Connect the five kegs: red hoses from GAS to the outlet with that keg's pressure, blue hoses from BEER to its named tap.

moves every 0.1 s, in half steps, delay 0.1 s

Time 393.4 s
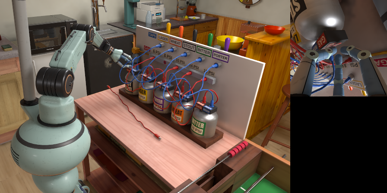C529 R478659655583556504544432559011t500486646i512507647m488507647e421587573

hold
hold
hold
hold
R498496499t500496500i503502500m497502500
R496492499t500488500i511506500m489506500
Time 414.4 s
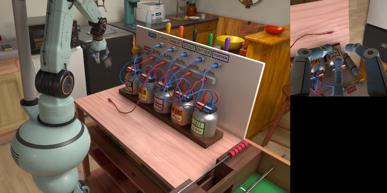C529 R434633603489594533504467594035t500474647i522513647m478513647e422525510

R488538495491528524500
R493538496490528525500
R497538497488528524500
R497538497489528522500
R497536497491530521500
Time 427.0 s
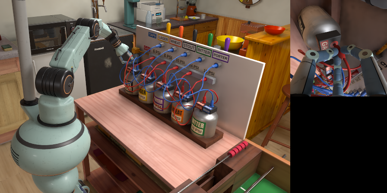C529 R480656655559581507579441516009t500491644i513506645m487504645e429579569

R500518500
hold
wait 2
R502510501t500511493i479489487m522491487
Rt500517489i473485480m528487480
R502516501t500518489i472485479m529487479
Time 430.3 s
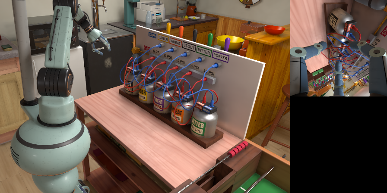C529 R439628636559581507579441516059t500462647i532519647m467519647e411547549

hold
R500500500
hold
hold
hold
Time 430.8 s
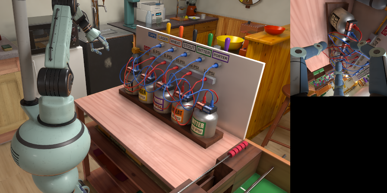C529 R438627635559581506579441516059t500462647i532519647m467519647e410547549

hold
hold
hold
hold
hold
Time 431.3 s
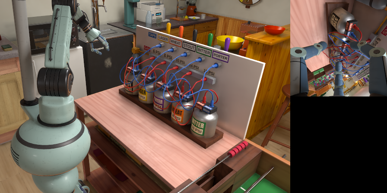C529 R438627635558581506579441516059t500462647i532519647m467519647e410547549

done
